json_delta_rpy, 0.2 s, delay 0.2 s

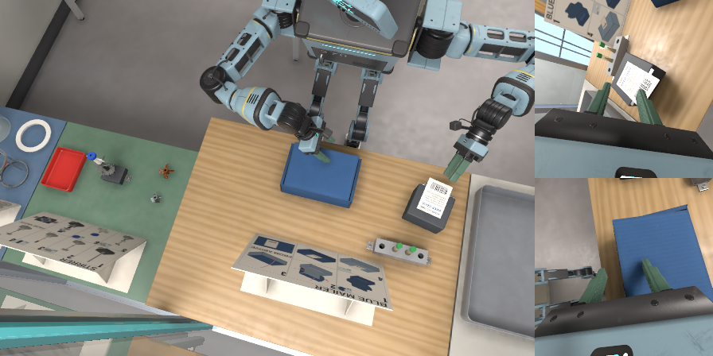R 464 18 111, -1 58 -82, 100 2 0, 62. L 466 394 149, 79 -27 -55, -59 -12 -80, 46. Base. Camera 1000 63 1337, -30 -16 -94, -29 95 -7

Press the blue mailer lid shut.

{"right": {"position": {"x": -0.3, "y": -0.6, "z": -7.8}, "grip": 0.59}, "left": {"position": {"x": 1.2, "y": -0.2, "z": -11.2}, "rotation": {"roll": 2.1, "pitch": -2.3, "yaw": -3.5}}}
